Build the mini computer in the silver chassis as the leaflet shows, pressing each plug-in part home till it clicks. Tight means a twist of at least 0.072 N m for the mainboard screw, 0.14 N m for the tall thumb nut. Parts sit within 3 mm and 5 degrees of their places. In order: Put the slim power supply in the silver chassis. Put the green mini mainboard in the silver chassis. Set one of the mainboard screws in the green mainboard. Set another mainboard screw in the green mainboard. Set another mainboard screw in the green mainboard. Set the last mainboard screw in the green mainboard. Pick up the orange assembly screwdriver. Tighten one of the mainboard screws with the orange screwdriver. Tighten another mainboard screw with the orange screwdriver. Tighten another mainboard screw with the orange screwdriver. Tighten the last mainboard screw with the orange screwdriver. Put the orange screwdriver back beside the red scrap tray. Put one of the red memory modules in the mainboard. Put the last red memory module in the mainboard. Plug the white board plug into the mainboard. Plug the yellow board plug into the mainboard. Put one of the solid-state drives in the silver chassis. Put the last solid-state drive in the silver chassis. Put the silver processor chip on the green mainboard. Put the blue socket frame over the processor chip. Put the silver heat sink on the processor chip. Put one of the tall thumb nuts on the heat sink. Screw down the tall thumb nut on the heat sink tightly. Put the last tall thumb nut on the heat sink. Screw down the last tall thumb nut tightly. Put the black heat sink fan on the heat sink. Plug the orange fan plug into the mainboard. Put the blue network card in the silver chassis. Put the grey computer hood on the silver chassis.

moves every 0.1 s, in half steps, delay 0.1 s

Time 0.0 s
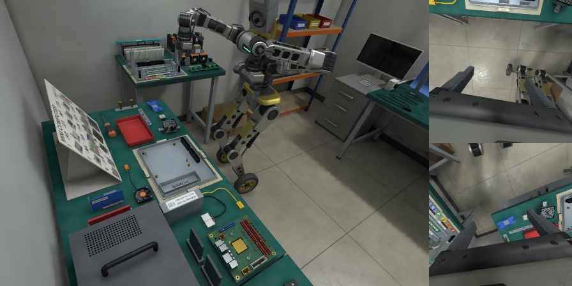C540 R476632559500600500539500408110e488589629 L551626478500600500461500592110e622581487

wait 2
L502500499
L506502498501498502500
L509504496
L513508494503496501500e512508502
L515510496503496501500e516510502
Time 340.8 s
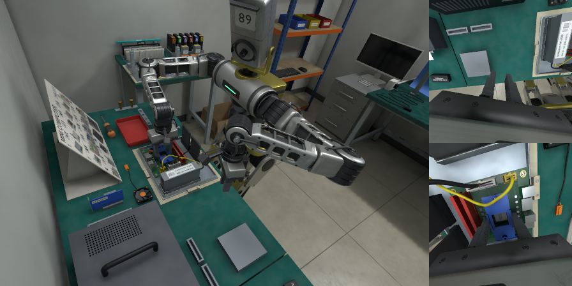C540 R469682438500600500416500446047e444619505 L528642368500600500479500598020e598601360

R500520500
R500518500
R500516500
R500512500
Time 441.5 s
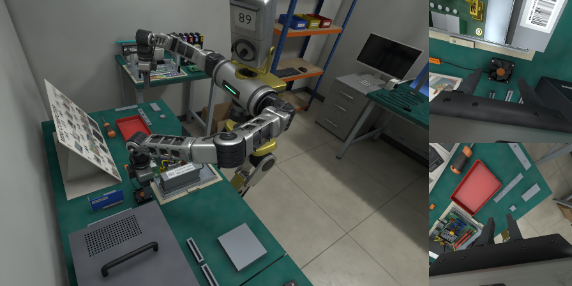C540 R440642508500600500497500600027e460611573 L459683392500600500553500415077e526609373

hold
L501522497
L501544497
L501546497
L502536499
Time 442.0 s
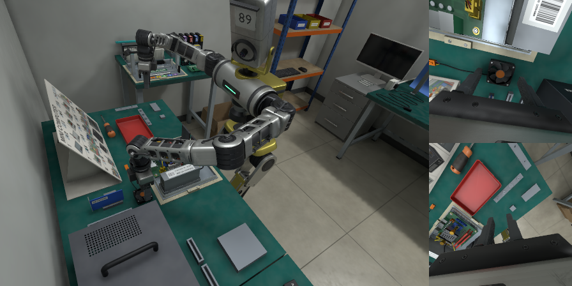C540 R440642508500600500497500600027e460611573 L459689391500600500554500416077e525613373

L500520500
hold
hold
L500498500500500500460
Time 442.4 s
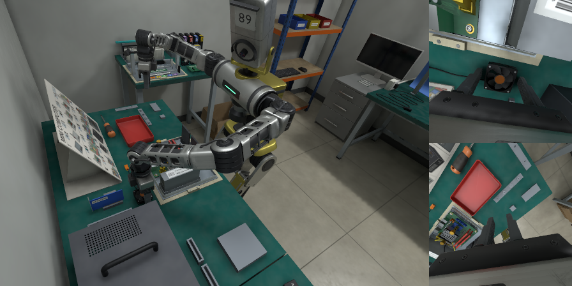C540 R440642508500600500497500600027e460611573 L459692391500600500554500416077e525614374

L500500500500500500460
L500500500500500500460
L500500500500500500490
L500500500500500500490
L500500500500500500490
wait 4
L500478500
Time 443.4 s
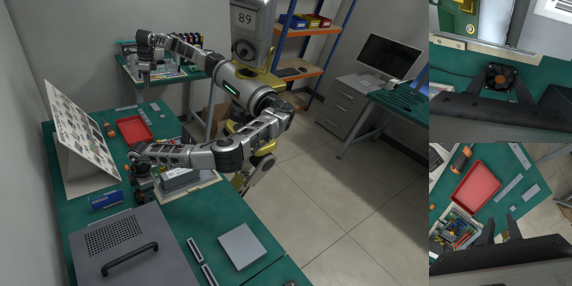C540 R440642508500600500497500600027e460611573 L459692391500600500554500416058e525614374

L501452502
L501430502
L500420500
L500414500
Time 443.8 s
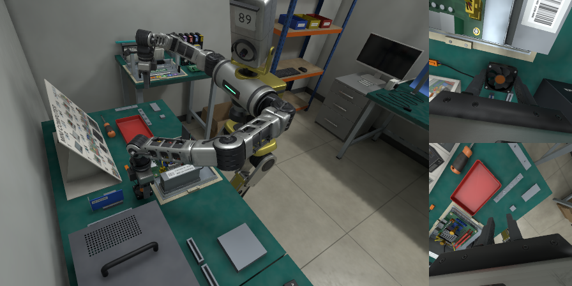C540 R440642508500600500497500600027e460611573 L459681391500600500553500415058e527608372

L500414500e504456500
L500414500e504450505
L499416503499498498500e503456507
L500420511499490498500
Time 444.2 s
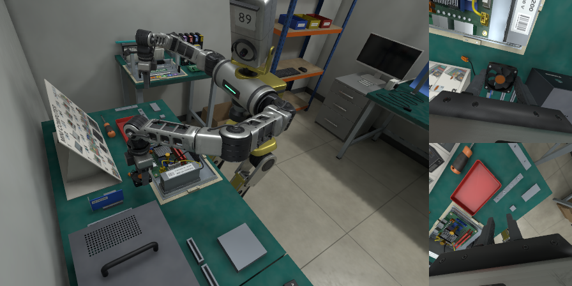C540 R440642508500600500497500600027e460611573 L459662391500600500554500416058e528598373

L498428520500478500500
L496452541500458500500
L495476559500438500500e483478522
L494488568500430500500e481476528
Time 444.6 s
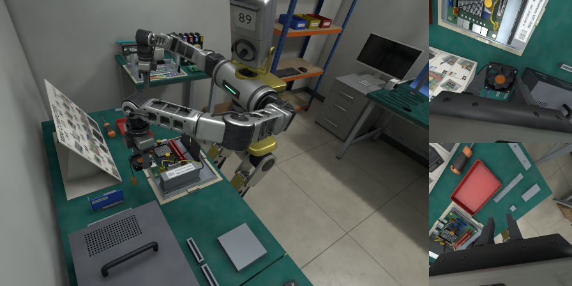C540 R440642508500600500497500600027e460611573 L458649398500600500572500431058e526592376

L497488569500428500500
L497488569500428500500
L495488570500428500500
L495488570500428500500e479476537
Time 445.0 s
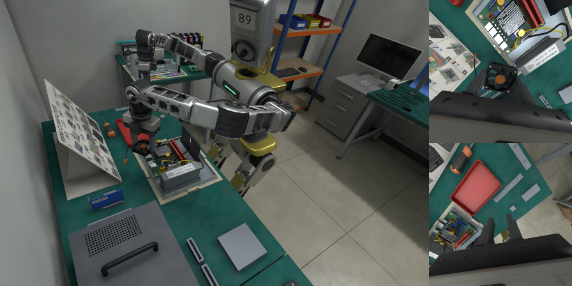C540 R440642508500600500497500600027e460611573 L457647413500600499597500478058e522588383

L494486568500426500500e480474539
L496486567501426502500e480478539
L495492565501430502500e484482538
L496516552500444500500e481496532
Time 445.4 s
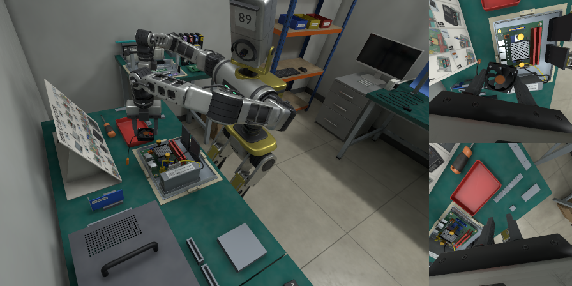C540 R440642508500600500497500600027e460611573 L456644428500600499595500531058e517583392

L498538536502462499500e483508521
L499542518502480499500
L500532504
L500518500
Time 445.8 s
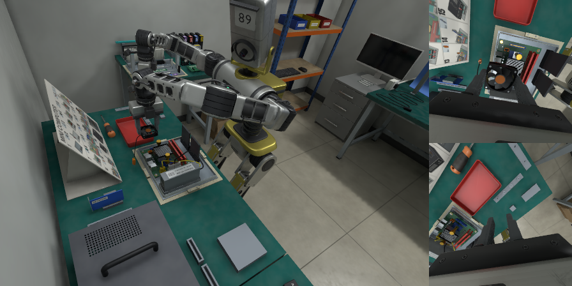C540 R440642508500600500497500600027e460611573 L456651434501600500584500554058e515586394

hold
hold
hold
hold
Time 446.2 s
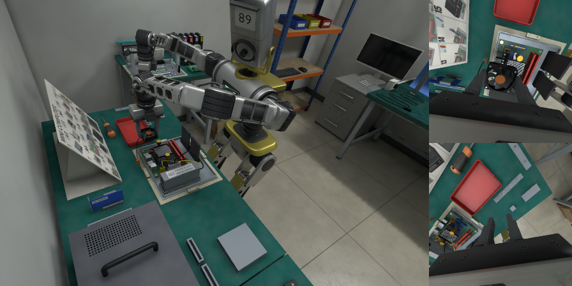C540 R440642508500600500497500600027e460611573 L456652434500600500585500553058e515586394

L500500500
hold
hold
L500516500
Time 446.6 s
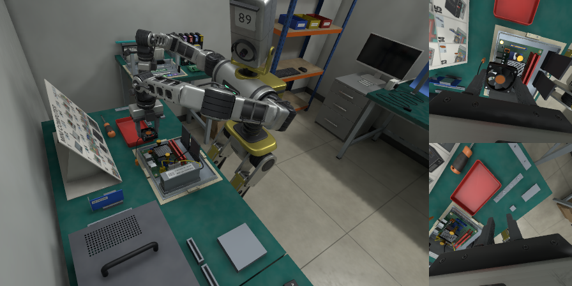C540 R440642508500600500497500600027e460611573 L456652434500600500585500553058e515586394

L500534500
L505540502
L512536503
L523530508
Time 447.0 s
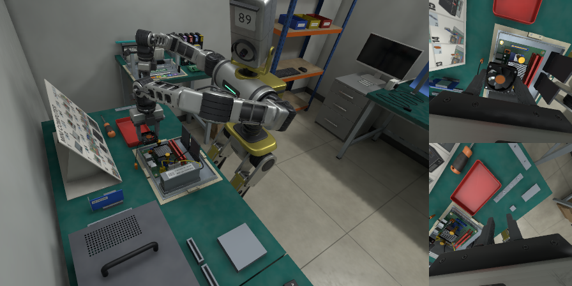C540 R440642508500600500497500600027e460611573 L457659435501600500585499553058e514590393

L533528512
L539526514e510492489
L540526513
L536522513498500501500
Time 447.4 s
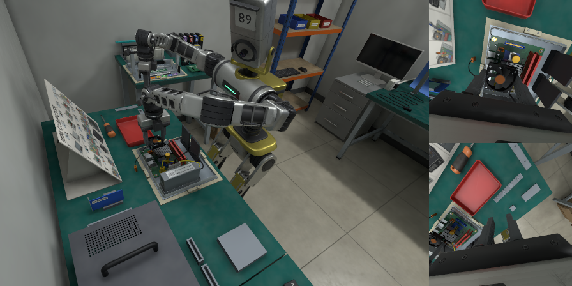C540 R440642508500600500497500600027e460611573 L464665437500600500585500553058e515589391

L528518510
L516510506
hold
hold
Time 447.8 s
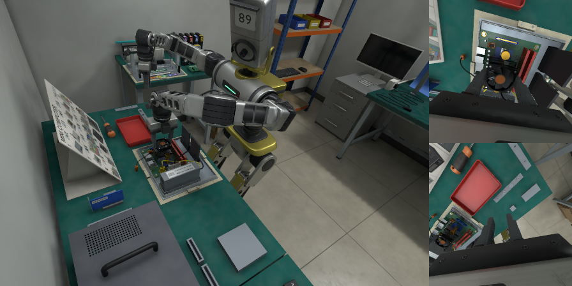C540 R440642508500600500497500600027e460611573 L469669439500600499585501553058e516589390

hold
hold
L500508500502498499500
L502518499504498498500
L502520499
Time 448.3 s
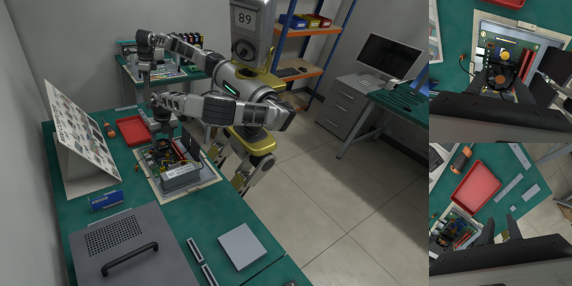C540 R440642508500600500497500600027e460611573 L469670439500600500584500554058e516590390

L500518500
hold
hold
L500500500
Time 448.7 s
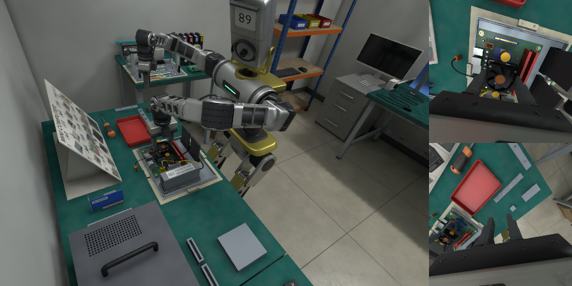C540 R440642508500600500497500600027e460611573 L469673439501600501584499554058e515592389

hold
hold
hold
L502500499
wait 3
L500508500
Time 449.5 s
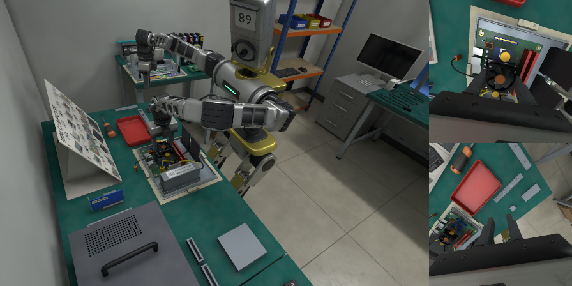C540 R440642508500600500497500600027e460611573 L469673439501600501584499554058e515592389

L500516500
L498518501
L500518500
L500522500
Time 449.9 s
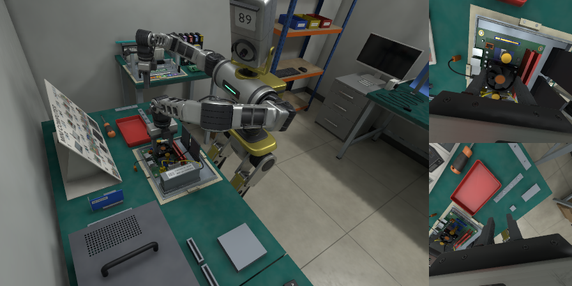C540 R440642508500600500497500600027e460611573 L469675439500600500584500554058e515593390

L502528499502500499500
L502532499
L503536501e494514502
hold
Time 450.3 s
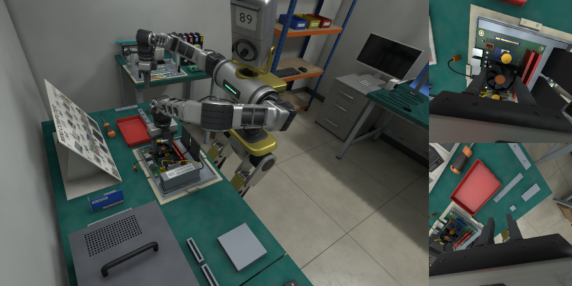C540 R440642508500600500497500600027e460611573 L469675439500600500584500554058e514593390

hold
L502524499
L500512500
L500504500
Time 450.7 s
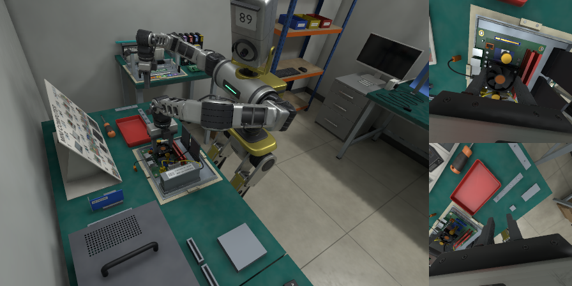C540 R440642508500600500497500600027e460611573 L469675439500600500584500554058e515593390

L500496500
hold
hold
hold
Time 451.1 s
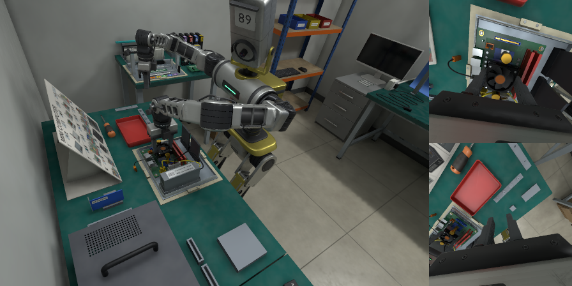C540 R440642508500600500497500600027e460611573 L469675439500600500584500554058e515593390

hold
hold
hold
hold
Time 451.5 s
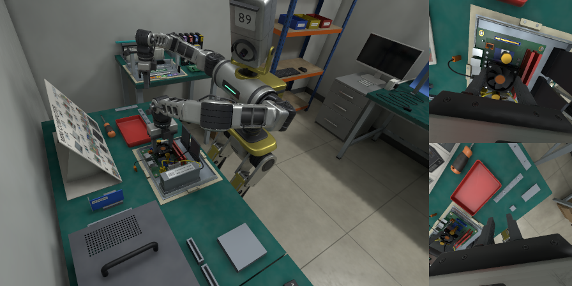C540 R440642508500600500497500600027e460611573 L469675439500600500584500554058e515593390

hold
L500496500502500499510
hold
hold
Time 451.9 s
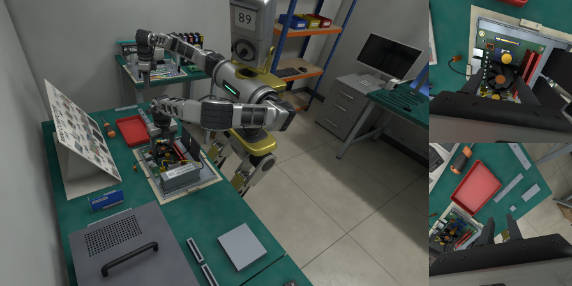C540 R440642508500600500497500600027e460611573 L469675439500600500584500554068e515592390

hold
R499504494498496501500 L503496501
R499510477494484501500 L503478501
R497520453489468500500 L502460499
